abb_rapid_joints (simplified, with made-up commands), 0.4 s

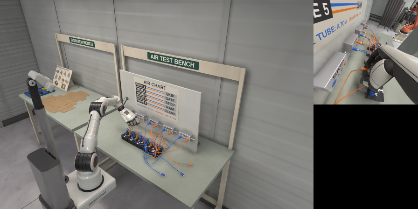R joints -34 47 67 -71 99 119, 713 236 980, 34 -5 -94, -12 -99 1, 0, tips 25 51 154, 26 79 157, 9 64 89, -15 62 79, -32 60 72. Torso joints 547. Base. Camera -430 -1017 2063, 67 58 -46, 65 -76 -2
MoveAbsJ [-34.3,47.4,66.5,-70.5,99.3,119.0], v10, fine, tool0;
g_MoveTo 0.0;
Set_thumb [25.4,50.6,154.5];
Set_index [26.5,79.4,156.9];
Set_middle [9.0,64.2,88.7];
Set_ring [-14.5,61.6,78.7];
Set_little [-31.8,59.8,71.7];
Set_torso [547.5];
Set_base [0.0,0.0,0.0];

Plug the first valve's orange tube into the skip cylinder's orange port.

MoveAbsJ [-31.7,55.8,51.0,-72.0,104.7,107.7], v200, fine, tool0;
Set_thumb [26.4,64.6,147.5];
Set_index [28.3,66.4,149.9];
Set_middle [9.1,64.2,88.9];
Set_ring [-14.7,62.0,77.9];
Set_little [-30.9,59.6,71.8];
Set_base [0.2,-0.2,0.0];
